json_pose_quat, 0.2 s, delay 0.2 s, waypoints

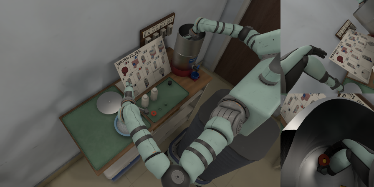R 526 -174 1024, -28 15 -95, 92 31 -22, 33, tips 13 15 104, 18 60 105, 3 61 105. L 429 391 1135, 40 -29 -87, -71 50 -49, 81, tips 13 11 103, 18 -89 104, 4 -89 105. Base. Camera 31 680 1870, 41 -37 -83, -67 -75 0
{"right": {"position": [0.526, -0.174, 1.024], "rotation": [0.157, -0.586, -0.794, 0.023], "gripper": 0.033, "thumb": [0.013, 0.015, 0.104], "index": [0.018, 0.060, 0.105], "middle": [0.003, 0.061, 0.105]}, "left": {"position": [0.429, 0.391, 1.135], "rotation": [0.114, -0.447, 0.857, -0.229], "gripper": 0.081, "thumb": [0.013, 0.011, 0.103], "index": [0.018, -0.089, 0.104], "middle": [0.004, -0.089, 0.105]}, "base": [0.000, 0.000, 0.000]}

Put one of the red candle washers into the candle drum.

{"right": {"position": [0.526, -0.175, 1.025], "gripper": 0.039, "thumb": [0.013, 0.011, 0.104], "index": [0.018, 0.064, 0.105], "middle": [0.003, 0.064, 0.105]}, "left": {"middle": [0.003, -0.088, 0.105]}}
